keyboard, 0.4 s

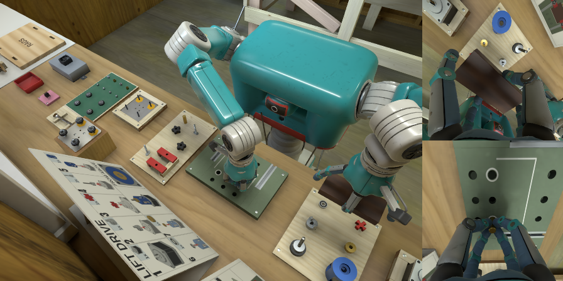R 33 689 373, 1 100 1, 99 -1 11, 6, tips 0 -10 122, 10 0 123, 0 10 123, -10 0 123. L 253 540 251, -1 100 0, -61 0 -79, 49, tips 0 31 123, 76 0 121, 0 -32 123, -76 0 121. Base. Camera 735, -6 79 60, 100 7 0

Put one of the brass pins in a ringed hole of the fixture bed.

R> f8 x6 L> x14
